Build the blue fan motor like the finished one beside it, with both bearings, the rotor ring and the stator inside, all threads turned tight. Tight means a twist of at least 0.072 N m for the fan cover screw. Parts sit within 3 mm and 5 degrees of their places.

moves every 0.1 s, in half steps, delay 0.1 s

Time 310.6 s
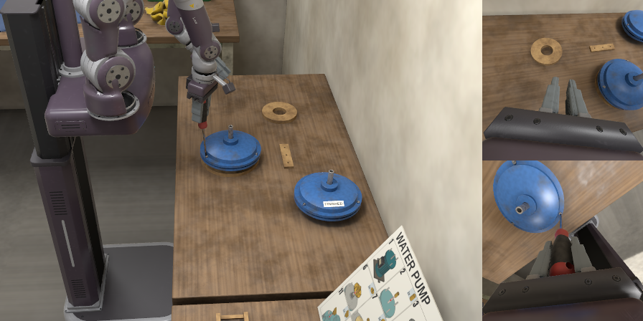C538 R477726590491599505461501408033e456608568 L494732662569570482474500403017e455623673

R503504508499572501500
R507502513499606501500
R512502511500616500500
R513502507500620500500
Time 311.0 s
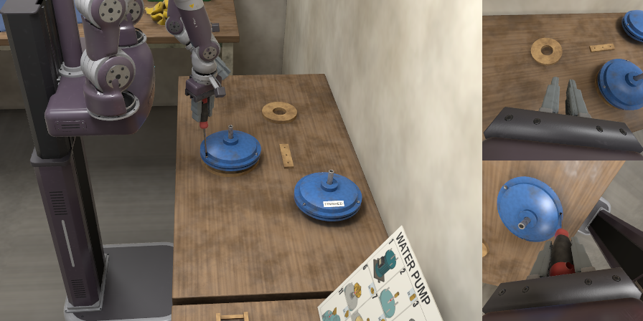C538 R479727592495600508419500441033e457608569 L494732662569570482474500403017e455623673

R516502504501620501500
R517502500501620501500
R515502495500620500500
R515502492500616500500
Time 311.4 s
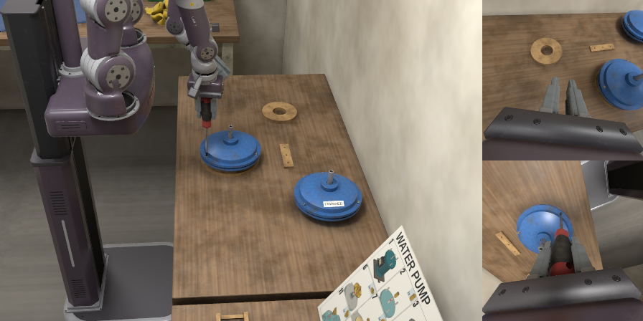C538 R482727593503599510403501524033e458606570 L494732661569570482474500403017e455623673

R512502490500606500500
R511502488500600500500
R507502487500600500500
R504502484500606500500
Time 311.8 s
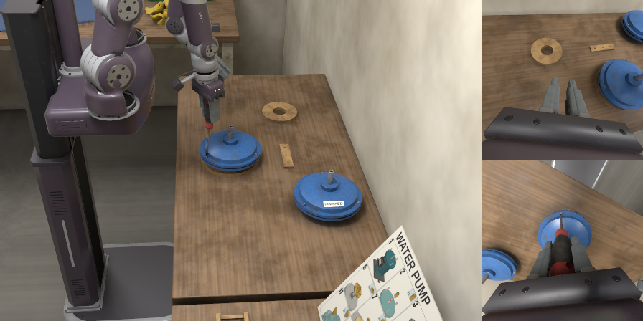C538 R485727591509600504446501584033e462604574 L494732662569570482474500403017e455623673

R501502482501612499500
R499502480501616499500
R495502479500618500500
R492502482500618500500
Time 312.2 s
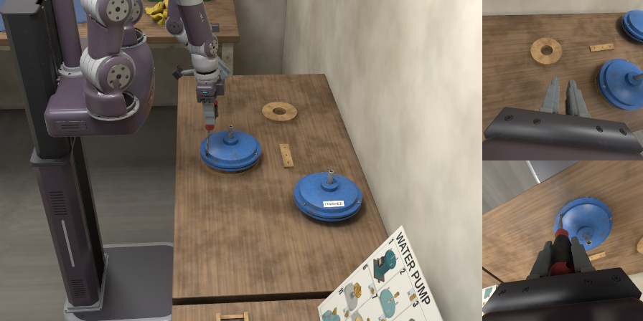C538 R486727587510599496526501597033e458606572 L494732661569570482474500403017e455623673

R488502483499620499500
R484502485499620499500
R483502486499620499500
R481502491499618499500
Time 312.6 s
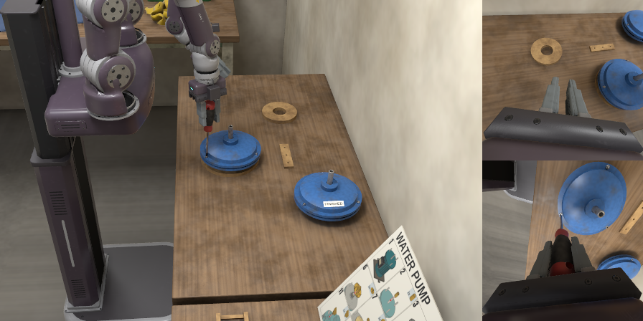C538 R484727584504599490590501543033e456608571 L494732662569570482474500403017e455623673

R480502495499620499500
R482502499499616499500
R486502500499580501500
R493502499499534501500
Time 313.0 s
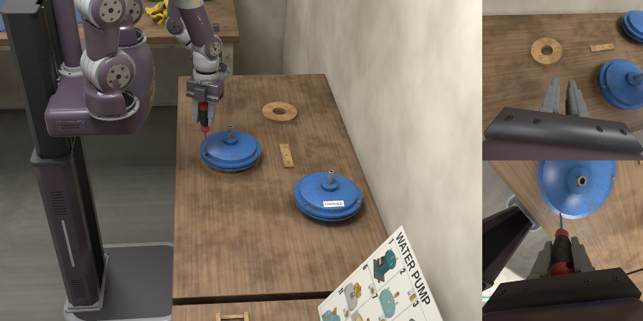C538 R480727584495599491592501462033e456609570 L494732662569570482474500403017e455623673

hold
hold
R498502496499490501500
R501502496499480501500
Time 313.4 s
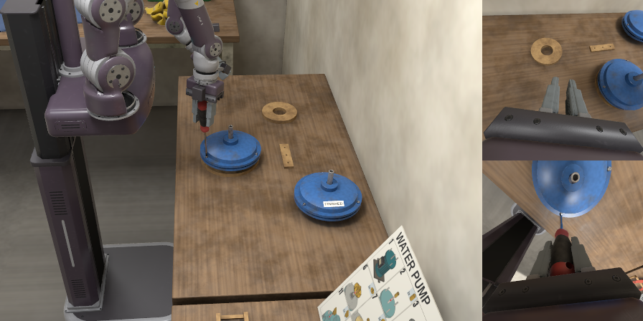C538 R480727584495599491590501456033e456609570 L494732662569570482474500403017e455623673

R501496496
R498492496500490500500
R501492496500468500500
R508496497500440500500
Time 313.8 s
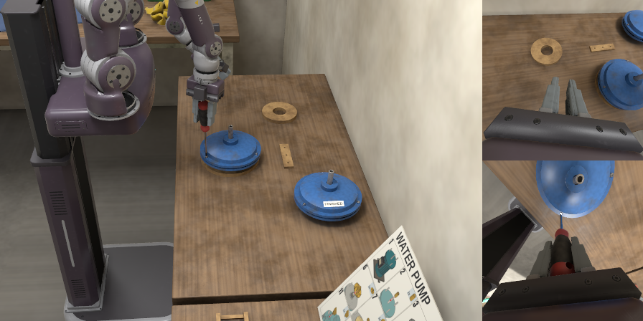C538 R480726584496599491594501467033e456608569 L494732662569570482474500403017e455623673

R513500498500412500500
R516500501501398499500
R516500504501392499500
R513498507500390500500e494500500
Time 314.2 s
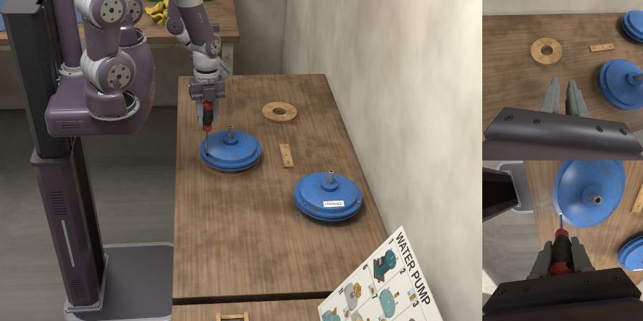C538 R483726584503599490595501532033e456608570 L494732662569570482474500403017e455623673

R512498511500390500500
R510498512501390501500
R506498514501390501500
R502500516500390500500
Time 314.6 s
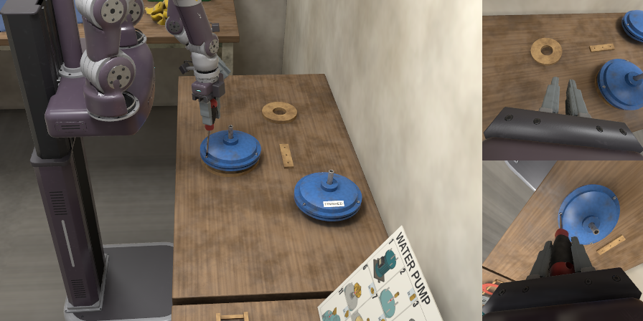C538 R486726587509599495541501591033e456607570 L494732662569570482474500403017e454623673

R499500516500390500500
R495498514501390501500
R492498514501392501500
R490498513500394500500
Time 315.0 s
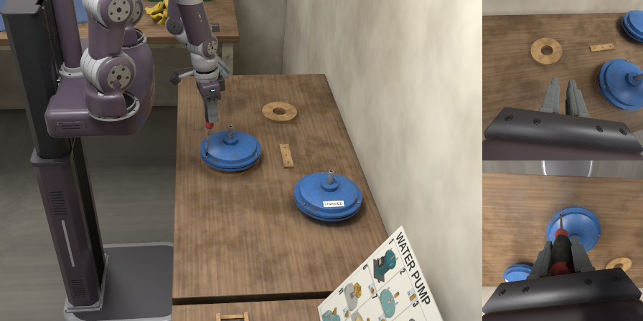C538 R486726590510599503463501593033e458605572 L494732662569570482474500403017e454623673

R488498510500392500500
R485500508501396501500
R487502505503428500500
R494504500
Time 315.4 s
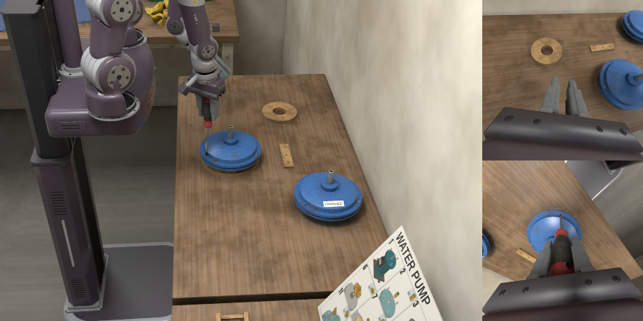C538 R483727593505599509410501543033e459605572 L494732662569570482474500403017e454623673

R500504497500514500500
R506502497500544500500
R507502496500560500500
R505502494501562501500
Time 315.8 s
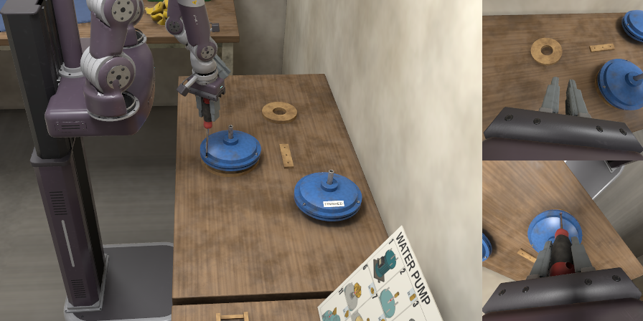C538 R484727592507599508417501556033e460605572 L494732662569570482474500403017e454623673

R504502496503544500500
hold
R497502500500506500500
R497502500
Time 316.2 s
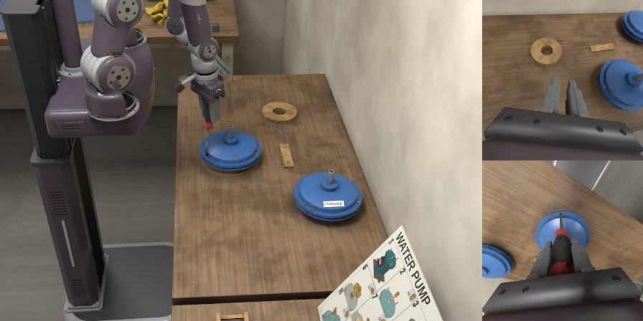C538 R485727591508599507433500575033e461604574 L494732661569570482474500403017e454623673

hold
R499502499501502499500
R500502494501530499500
R504502490500566500500
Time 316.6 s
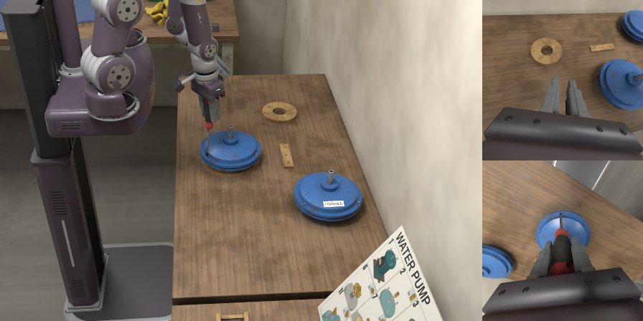C538 R485727591508599506436501577033e461604574 L494732662569570482474500403017e454623673

R504502490500566500500
R501502493500536500500
hold
hold
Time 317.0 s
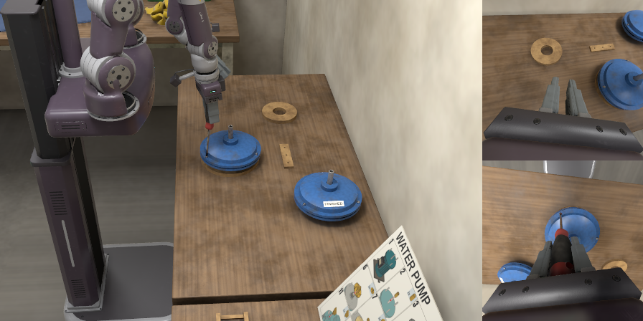C538 R486727590510599503466501594033e460605573 L494732662569570482474500403017e454623673

hold
R500502494501530499500
R500502489501558499500
R498502487500570500500
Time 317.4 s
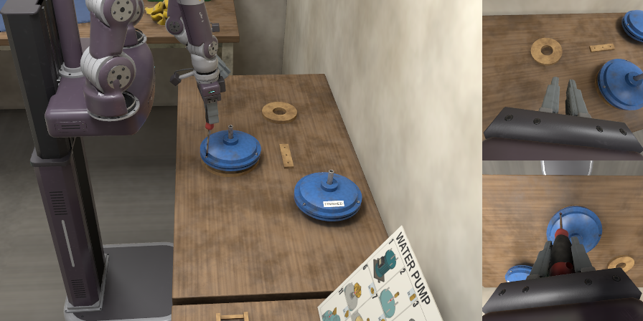C538 R486727589510599501480501598033e459605573 L494732662569570482474500403017e454623673

R498502487500568500500
R500502492500544500500
R498502496
hold
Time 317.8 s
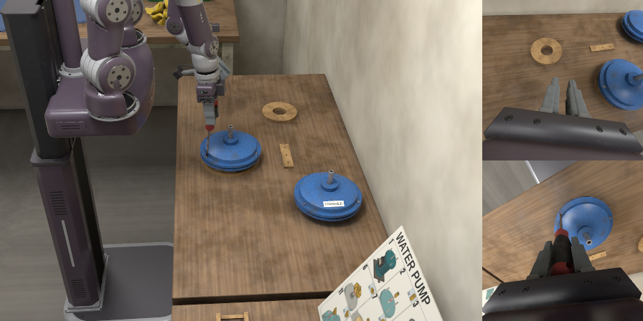C538 R486727588510599497518501598033e458607572 L494732662569570482474500403017e454623673

hold
R498502493501530499500
R497502489501558499500
R495502487500570500500
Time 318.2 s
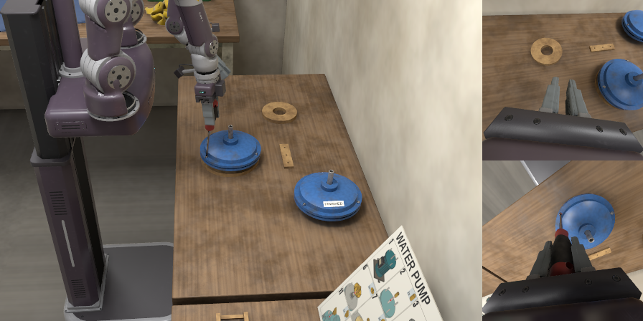C538 R486727587510599496532501595033e457607571 L494732662569570482474500403017e454623673

R494502489500568500500
R494502492500544500500
hold
hold
